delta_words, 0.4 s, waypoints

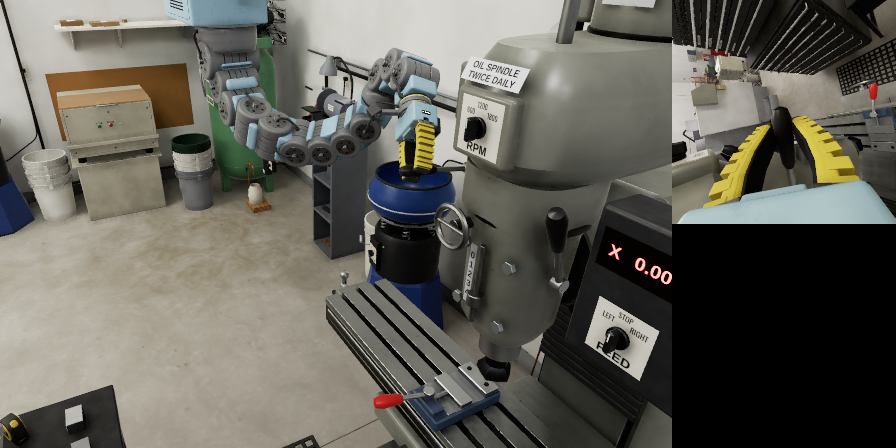R 152 345 850, -5 61 -79, -34 74 59, 22. Base. Camera 1869, 0 47 88, 100 -1 0

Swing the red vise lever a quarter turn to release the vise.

R right 1 up 10 away 21 tipaway 0 open 29 B500500500
